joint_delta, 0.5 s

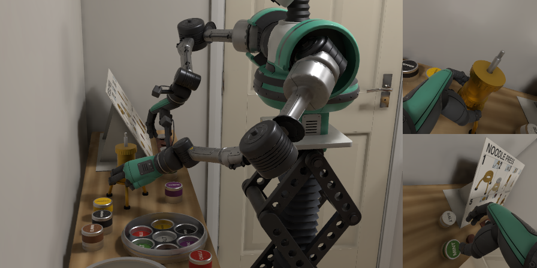R joints 92 43 -109 128 54 -103 139, 377 -161 135, 1 0 -100, 61 -79 0, 48, tips 15 15 125, 24 78 126, 6 78 126, -10 40 66, -21 39 59. L joints 49 46 -87 110 -10 -41 148, 478 13 74, 29 -76 -58, -92 -38 4, 58, tips 15 -13 124, 24 -83 126, 6 -88 125, -10 -43 56, -22 -41 51. Torso joints 366. Base. Camera 461 1424 633, -13 -95 -30, -99 13 2

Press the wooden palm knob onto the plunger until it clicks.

R463627405559394542546498t500501499i500499500m500499500r500500500l500500500 L502501500500504502499485t503468493i498515498m500519497r500500500l501500500 B500500500
